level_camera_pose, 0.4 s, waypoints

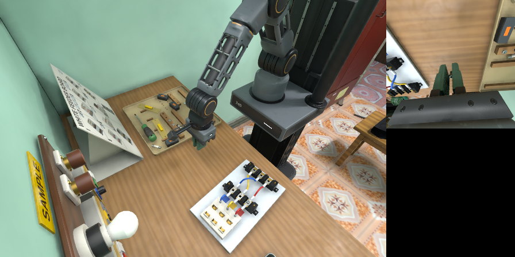R 24 585 491, 0 100 0, -63 -1 78, 10. Base. Camera 1484, 0 72 70, 100 0 0
R506646373500600500437499578010 B500500500

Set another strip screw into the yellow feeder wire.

R528647342500600500434500575007
